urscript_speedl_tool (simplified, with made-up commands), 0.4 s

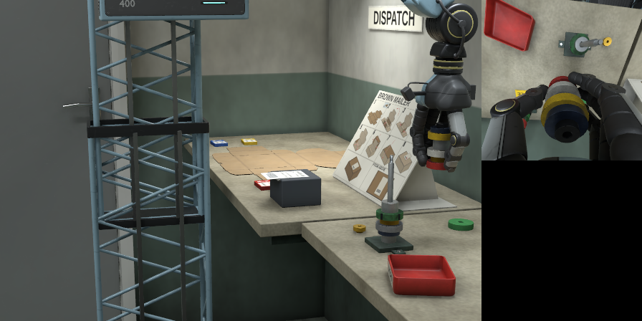R 419 307 1496, -2 100 2, -26 -3 97, 50, tips 0 -35 175, 30 20 177, 0 38 178, -30 21 178. Base. Camera 511, 0 20 98, 100 1 0

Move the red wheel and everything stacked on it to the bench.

speedl(in_tool([-0.083, -0.049, 0.212, 0.00, 0.00, 0.07]), a=5)
rq_move(196)
set_thumb([0.000, 0.000, 0.000])
set_index([0.000, 0.000, 0.000])
set_middle([0.000, 0.000, 0.000])
set_ring([0.000, 0.000, 0.000])
set_base([0.000, 0.000, 0.000])
